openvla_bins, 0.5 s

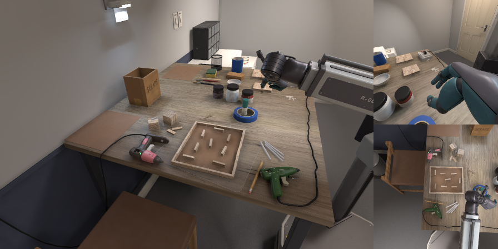R 359 -174 919, -17 32 93, 94 -23 25, 27, tips 15 27 122, 24 69 123, 6 68 123, -8 31 78, -18 32 70. Camera 549, -5 -82 -56

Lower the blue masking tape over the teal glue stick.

done
